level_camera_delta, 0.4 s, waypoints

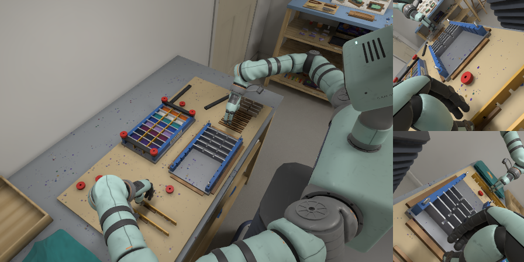R 172 704 715, -2 100 -2, -52 -3 -85, 11, tips 12 27 105, 20 51 106, 5 51 105. L -127 728 368, 0 100 0, -54 0 -84, 11, tips 12 -27 105, 20 -51 105, 6 -51 105. Base. Camera 784, 4 73 68, 100 -5 0

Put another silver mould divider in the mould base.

R570512614502501498500t500500500i500500500m500500500 L500500500500500500501t500500500i500500500m500500500 B500500500
